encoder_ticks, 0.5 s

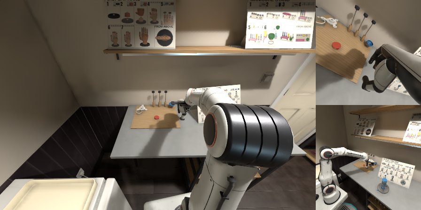R joints 18 5 111 5 31 -27, 632 -141 999, 1 0 -100, 99 -16 1, 35, tips 22 27 163, 22 106 165, 9 62 105, -14 57 94, -30 55 85. Torso joints 469. Base. Camera 28 141 1553, 81 -14 -57, -17 -99 0
2255,2109,3312,2104,2405,1745,35,22,27,163,22,106,165,9,62,105,-14,57,94,-30,55,85,469,0,0,2048

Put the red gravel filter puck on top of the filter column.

2076,2206,3240,1872,2361,2113,36,21,27,163,22,106,165,9,62,105,-14,57,94,-30,55,85,469,0,0,2048
